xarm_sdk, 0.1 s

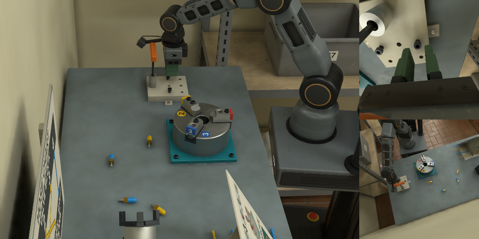R 512 -159 61, 0 0 -100, 13 -99 0, 22. Base. Camera 469 1470 1162, 0 -78 -63, -100 -4 5
arm.set_servo_cartesian([512.2, -158.9, 61.2, -180.0, 0.1, 7.5])
arm.set_gripper_position(200)
base.move(0.0, 0.0, 0.0)

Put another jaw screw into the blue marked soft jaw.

arm.set_servo_cartesian([512.4, -157.9, 55.2, -180.0, 0.0, 7.5])
base.move(0.2, 0.0, 0.0)
